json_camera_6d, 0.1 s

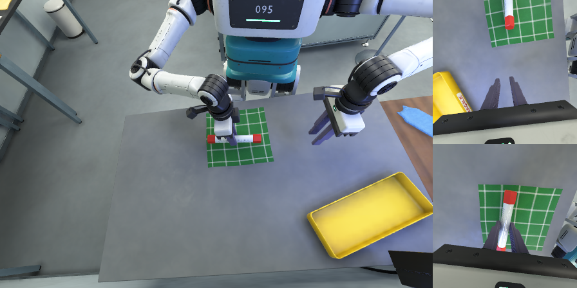R 61 -21 718, 26 43 86, 4 -90 44, 26. L 314 -23 637, -3 44 90, -5 -90 44, 27. Base. Camera 694, -11 -44 -89
{"right": {"position": [0.061, -0.021, 0.718], "rotation": [-0.964, 0.079, 0.256, 0.043, -0.898, 0.437], "gripper": 0.026}, "left": {"position": [0.314, -0.023, 0.637], "rotation": [-0.998, 0.034, -0.051, -0.053, -0.897, 0.440], "gripper": 0.027}, "base": [0.000, 0.000, 0.000]}

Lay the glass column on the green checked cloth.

{"right": {"position": [0.073, -0.024, 0.733], "rotation": [-0.964, 0.155, 0.217, -0.043, -0.894, 0.447], "gripper": 0.021}, "left": {"position": [0.314, -0.023, 0.637], "rotation": [-0.998, 0.034, -0.053, -0.054, -0.896, 0.440], "gripper": 0.027}, "base": [0.000, 0.000, 0.000]}
